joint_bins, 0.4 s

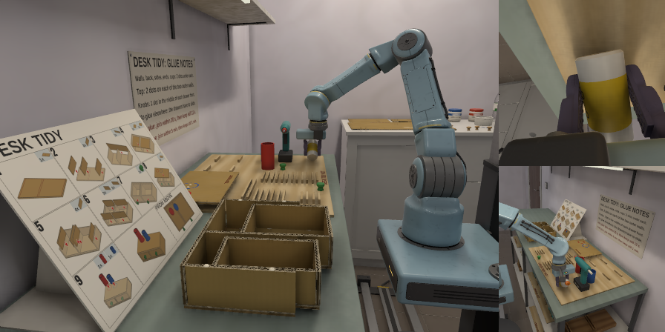R joints 89 32 60 112 -55 65 -119, 372 -322 904, 0 -6 -100, 100 2 0, 37. Torso joints 404. Base. Camera 381 976 1205, 18 -95 -26, -98 -18 -3

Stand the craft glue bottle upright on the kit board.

106 105 108 154 80 97 196 114 128 128 128 128
